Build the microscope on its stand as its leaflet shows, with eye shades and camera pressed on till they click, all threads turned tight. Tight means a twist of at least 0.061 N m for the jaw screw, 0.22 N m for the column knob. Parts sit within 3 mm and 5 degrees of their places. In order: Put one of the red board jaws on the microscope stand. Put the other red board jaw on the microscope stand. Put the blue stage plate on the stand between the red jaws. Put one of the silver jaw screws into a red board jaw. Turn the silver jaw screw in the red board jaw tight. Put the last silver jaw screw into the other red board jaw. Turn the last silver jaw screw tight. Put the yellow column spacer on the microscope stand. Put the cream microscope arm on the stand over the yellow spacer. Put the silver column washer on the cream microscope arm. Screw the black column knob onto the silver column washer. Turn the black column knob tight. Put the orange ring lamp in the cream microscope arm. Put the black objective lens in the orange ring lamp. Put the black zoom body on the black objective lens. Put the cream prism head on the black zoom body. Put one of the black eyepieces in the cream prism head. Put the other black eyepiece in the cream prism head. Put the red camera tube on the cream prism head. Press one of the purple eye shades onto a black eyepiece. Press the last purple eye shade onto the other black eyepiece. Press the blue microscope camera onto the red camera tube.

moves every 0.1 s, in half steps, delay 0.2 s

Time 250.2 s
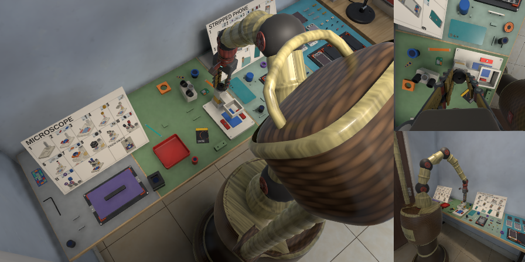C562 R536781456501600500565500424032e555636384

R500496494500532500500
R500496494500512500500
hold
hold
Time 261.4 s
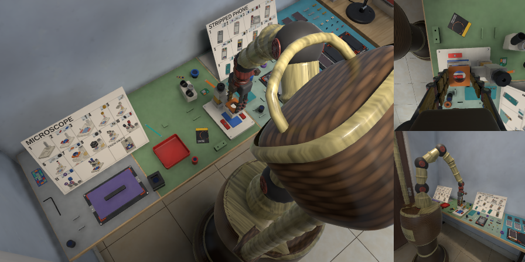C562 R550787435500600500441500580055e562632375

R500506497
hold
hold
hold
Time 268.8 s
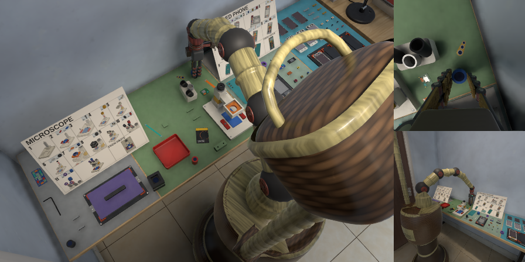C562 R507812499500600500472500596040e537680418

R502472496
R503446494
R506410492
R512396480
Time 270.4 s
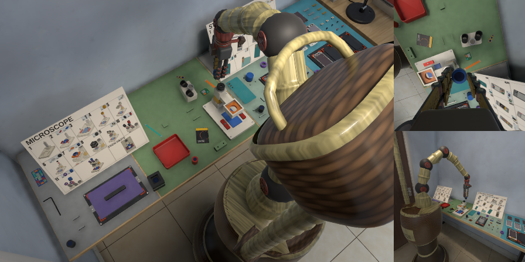C562 R532766462500600502467498594040e555633382

R564516405499496499500
R558534414
R541556436499498499500
R523566461e499516528
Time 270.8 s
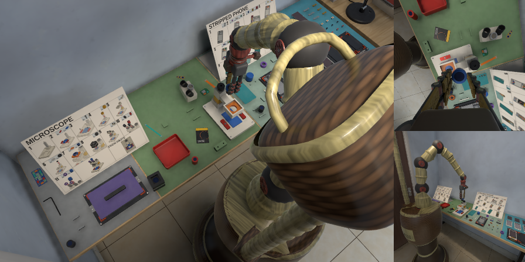C562 R547769440499600501464498593040e563625367

R510562482e493520542
R503544494
R502522496
hold
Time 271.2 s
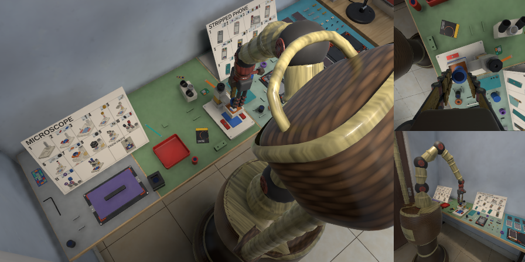C562 R550782436500600500464500593040e562629373

hold
hold
R500504497
R500512497
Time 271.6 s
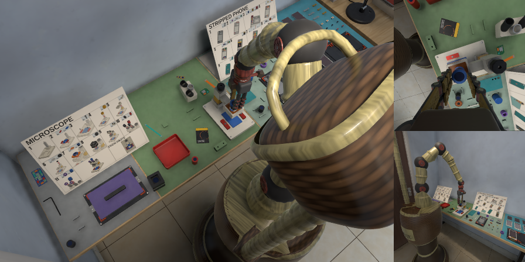C562 R550783435500600501464499593040e562629373

R500512497
R500506497503500500500
R500504497
R500504497
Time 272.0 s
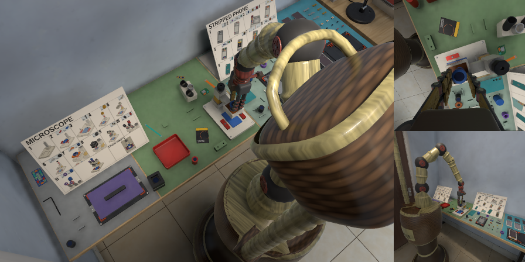C562 R550785435500600501464499593040e562630374

R500502497
hold
hold
hold
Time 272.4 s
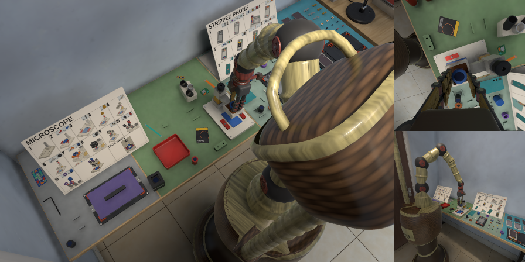C562 R550786435500600502464498593040e562631375

hold
R500504497
R500510497
R500512497
R501508499
R500502497
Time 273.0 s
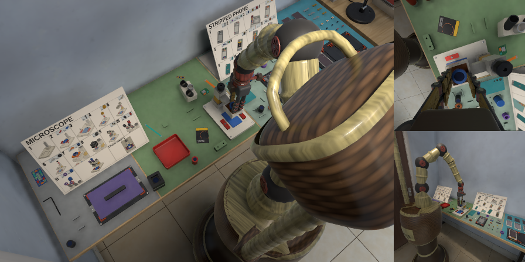C562 R550788435500600501464499593040e562632376

hold
hold
hold
R500498497500500500511
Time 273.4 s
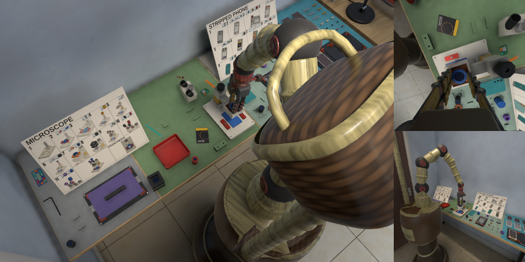C562 R550789435500600502464498593040e561632377

hold
hold
hold
hold
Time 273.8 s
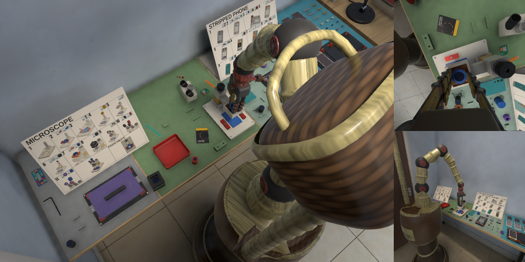C562 R550789435500600501464499593040e561632377

hold
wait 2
R500492497
R501488499
hold
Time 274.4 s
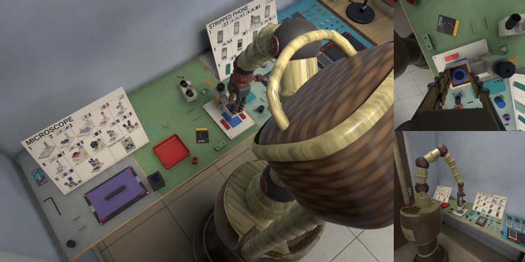C562 R550789435500600501464499593051e561632377

hold
hold
R489476488500500500519
R476460475500498500500
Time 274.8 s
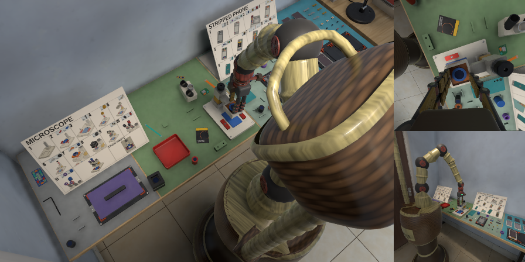C562 R550788435500600501464499593051e562632376

R452464449
R429486426500496500500
R416504415499494499500
R413512415497494500500
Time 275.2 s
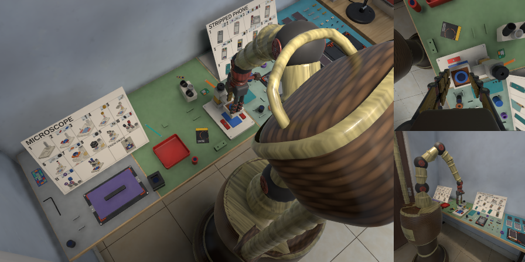C562 R545783431500600502463498593051e560628370

R413514415499494501500
R414512413
R414512413499494501500
R414514413497494503500
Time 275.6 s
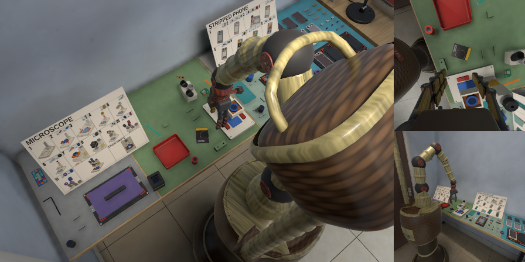C562 R525785412501600502459499591070e550627360

R413514415497494503500
R413514415497496503500
R413514415497494503500
R416514415497494503500
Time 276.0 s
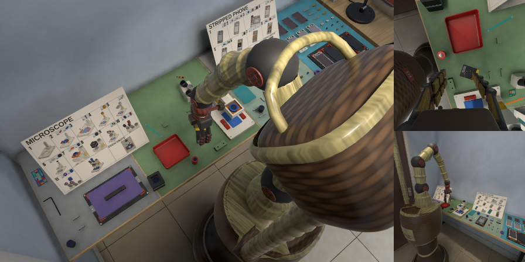C562 R510788396501600501456499590070e543627356

R416512415499494501500
R414512416499496501500
R414514416497494503500
R414514416497494503500
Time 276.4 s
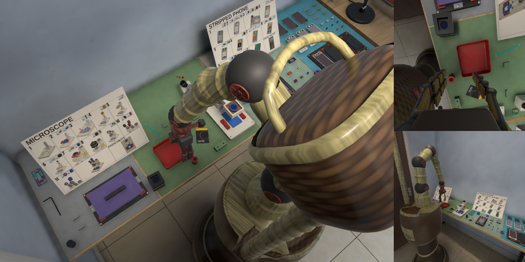C562 R489791377501600502452499588070e530630348

R417516419497494503500
R424520426497496503500
R447530448
R474534473497498503500
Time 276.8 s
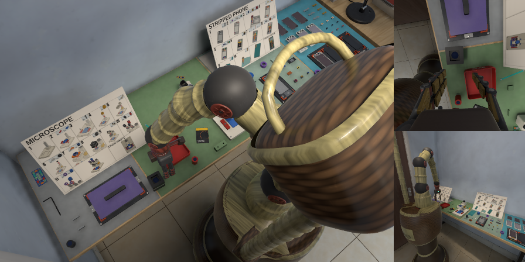C562 R472795360501600501449499586070e519635341

R493524493
R500508500
hold
hold
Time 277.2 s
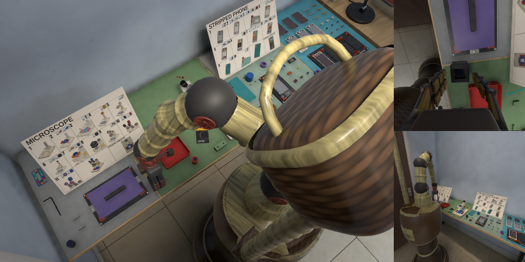C562 R466801354501600500448500585070e514638340

R501516499
R500536500
R503544500
R501536501
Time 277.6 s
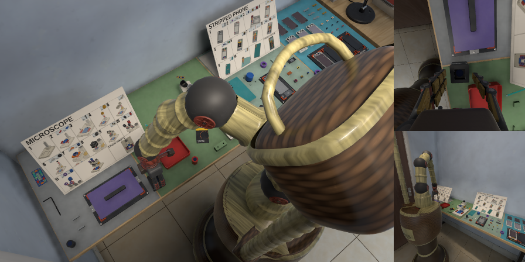C562 R466803354500600500448500585070e511641341

R503518500
hold
R503496500
hold
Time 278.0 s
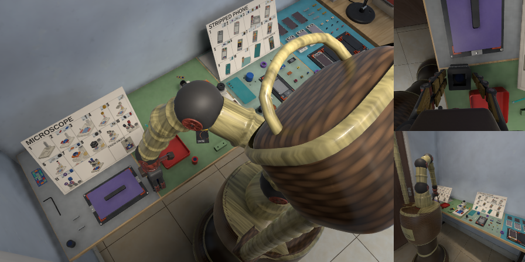C562 R466810354500600500448500585070e508645342

hold
hold
hold
R504496502
hold
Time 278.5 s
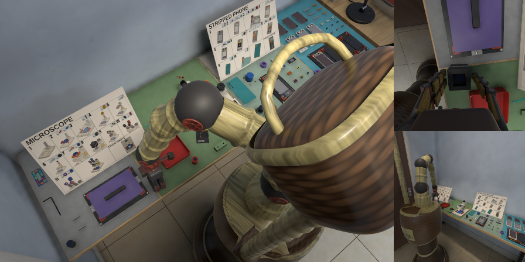C562 R466810354500600500448500585070e508645342

hold
hold
R503496500501500501460
R503496500501500501460
R503496500500500500460
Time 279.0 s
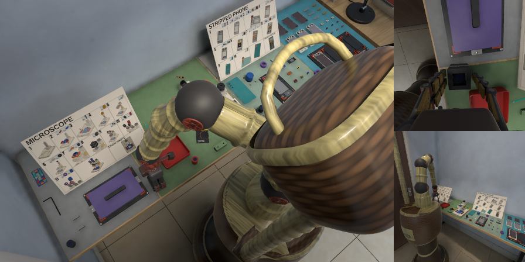C562 R466810355500600500448500585070e508644342

hold
hold
R503498500500500500460
R503498500500500500460
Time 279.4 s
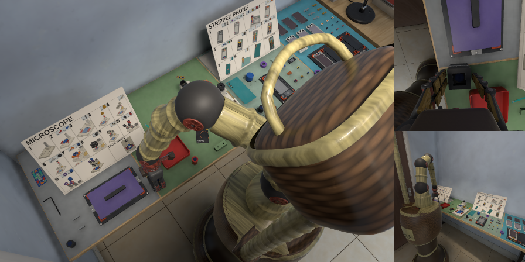C562 R466810355500600500448500585060e508644342

R503498500500500500490
R503498500499500501490
R503498500499500501490
R503498500500500500500
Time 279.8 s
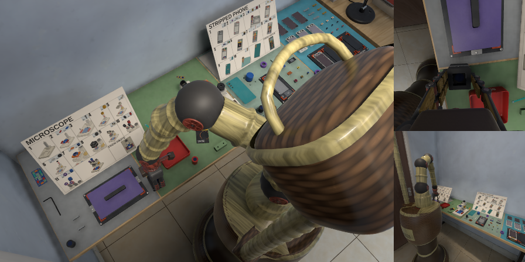C562 R466810355500600500448500585055e508644342

hold
hold
hold
hold
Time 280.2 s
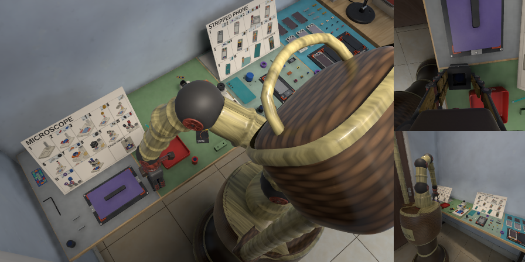C562 R466810355500600500448500585055e508644342

hold
R504474502
R508448506
R524426525
R550422544
R568434562500498500500
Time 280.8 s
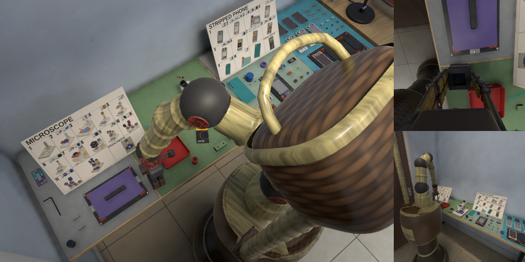C562 R467804355500600500448500585055e511641342

R578452575
R582468580501498499500
R585472580501498499500
R586474578503496497500
